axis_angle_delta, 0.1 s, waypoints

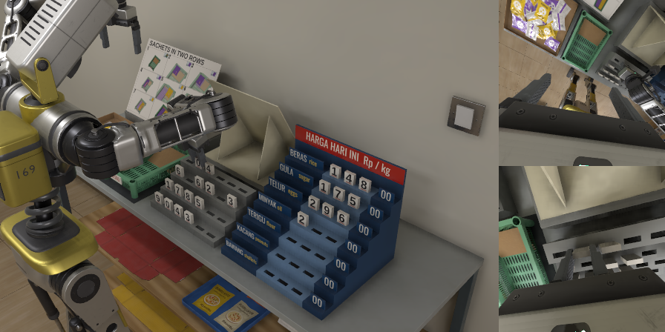R 477 -15 138, 26 1 -97, 1 -100 -1, 29. L 403 220 469, 0 0 -100, 30 -95 0, 110. Base. Camera -445 -1208 1043, 59 61 -53, 71 -70 -2

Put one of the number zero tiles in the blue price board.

right position: -0.3 0.0 2.1; rotation: -0.32 0.88 0.36 0.5; gripper: 1.9
left position: 0.0 0.0 0.0; rotation: 0.16 0.24 -0.96 0.9
base: -0.1 0.0 0.0
